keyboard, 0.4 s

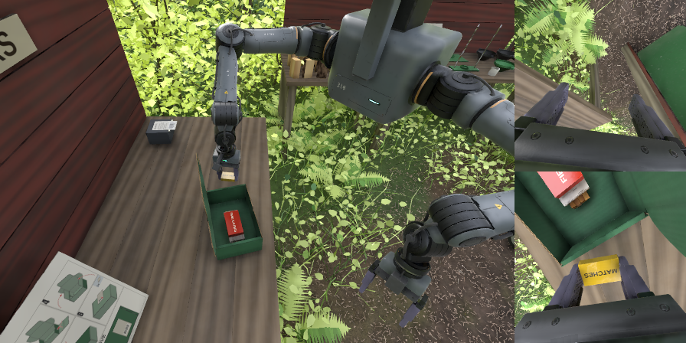R -99 735 691, 0 100 0, -99 0 11, 54. L 324 663 204, -19 93 -31, 65 -12 -75, 94. Base. Camera 855, 1 72 70, 100 -2 0

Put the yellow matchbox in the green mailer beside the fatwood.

R> d12 f1 s64 q19 l1 x5
